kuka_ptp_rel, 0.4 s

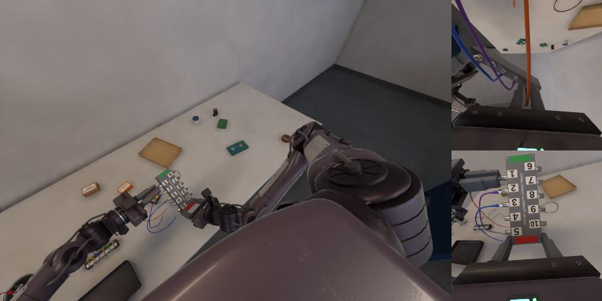R joints 47 48 -123 112 48 -37 67, 401 -82 176, 75 36 -56, 30 -93 -21, 60. L joints 33 44 -69 89 -13 25 32, 499 -6 260, 29 -93 -20, 95 27 13, 14. Torso joints 941. Camera 117 -46 846, 50 -38 -78, -60 -80 0

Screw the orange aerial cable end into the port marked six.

R: PTP_REL {A1 0.09, A2 0.10, A3 0.01, A4 0.21, A5 -0.03, A6 -0.08, A7 -0.07}
R: GRIP(49.6)
L: PTP_REL {A1 8.43, A2 1.77, A3 -13.33, A4 0.62, A5 10.47, A6 0.50, A7 -44.73}
SET_torso({t1 -1.0})
